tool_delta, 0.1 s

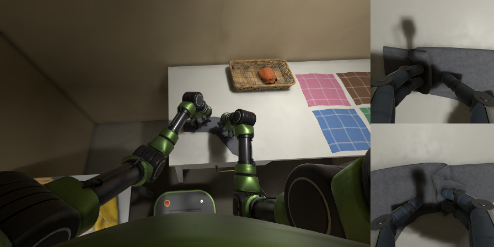R 223 840 384, 6 99 -9, 58 -11 -81, 28, tips 0 -23 146, 12 22 146, -12 22 146. L 80 840 447, -11 99 -1, 99 11 5, 29, tips 0 24 145, 12 -22 147, -12 -22 146. Base. Head -3 62. Camera 1663, 0 88 47, 100 0 0

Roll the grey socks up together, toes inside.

R500501502502500500501t500500499i500500500m500500500 L500499503498500500501t500500500i500500500m500499500 B500500500
